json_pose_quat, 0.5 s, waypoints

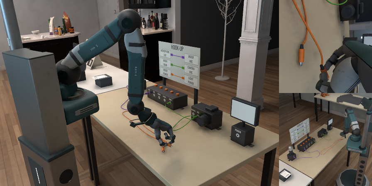R 295 -359 48, -21 -56 -80, 97 -22 -10, 1, tips 18 34 106, 19 57 108, 7 44 63. Base. Camera -491 -945 672, 68 65 -35, 67 -74 -6
{"arm": {"position": [0.295, -0.359, 0.048], "rotation": [0.156, 0.731, 0.606, -0.273], "gripper": 0.001, "thumb": [0.018, 0.034, 0.106], "index": [0.019, 0.057, 0.108], "middle": [0.007, 0.044, 0.063]}, "base": [0.000, 0.000, 0.000]}

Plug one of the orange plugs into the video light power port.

{"arm": {"position": [0.384, -0.412, 0.078], "rotation": [0.165, 0.477, 0.767, -0.395], "gripper": 0.000, "thumb": [0.019, 0.043, 0.103], "index": [0.020, 0.048, 0.103], "middle": [0.007, 0.045, 0.062]}}
